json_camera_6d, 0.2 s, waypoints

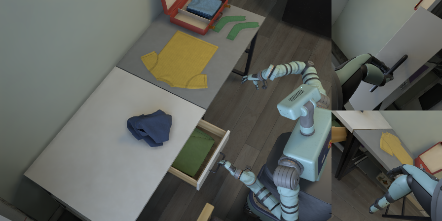R 518 -155 2098, 6 51 86, -85 -43 32, 81, tips 13 -10 103, 18 89 104, 3 90 105. L 320 317 2038, -61 0 79, 59 67 45, 0, tips 14 -36 103, 18 -43 104, 6 -40 104. Base. Camera 1955, -6 -51 -86
{"right": {"position": [0.518, -0.155, 2.098], "rotation": [-0.530, 0.743, -0.409, -0.846, -0.428, 0.318], "gripper": 0.081, "thumb": [0.013, -0.010, 0.103], "index": [0.018, 0.089, 0.104], "middle": [0.003, 0.090, 0.105]}, "left": {"position": [0.320, 0.317, 2.038], "rotation": [0.531, -0.744, 0.405, 0.592, 0.668, 0.452], "gripper": 0.000, "thumb": [0.014, -0.036, 0.103], "index": [0.018, -0.043, 0.104], "middle": [0.006, -0.040, 0.104]}, "base": [0.000, 0.000, 0.000]}

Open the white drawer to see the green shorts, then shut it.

{"right": {"position": [0.518, -0.155, 2.097], "rotation": [-0.530, 0.743, -0.409, -0.846, -0.428, 0.318], "gripper": 0.081, "thumb": [0.013, -0.010, 0.103], "index": [0.018, 0.089, 0.104], "middle": [0.003, 0.090, 0.105]}, "left": {"position": [0.340, 0.325, 2.030], "rotation": [0.532, -0.744, 0.405, 0.590, 0.668, 0.454], "gripper": 0.000, "thumb": [0.017, -0.063, 0.087], "index": [0.016, -0.023, 0.093], "middle": [0.004, -0.032, 0.100]}, "base": [0.000, 0.000, 0.000]}
